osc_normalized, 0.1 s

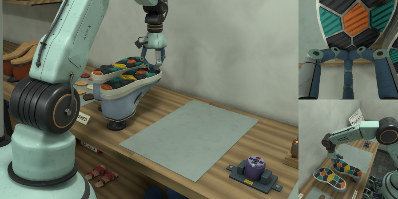R 497 175 169, 0 0 -100, 47 88 0, 0, tips 0 -8 133, 7 4 133, -7 4 133. Base. Camera -301 -620 542, 63 66 -41, 72 -70 0

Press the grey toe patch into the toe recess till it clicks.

[0.001, -0.002, -0.027, 0.000, 0.000, 0.000, 1.00, 0.000, -0.003, -0.011, -0.012, -0.005, -0.020, 0.013, -0.007, -0.015, 0.000, 0.000, 0.000]
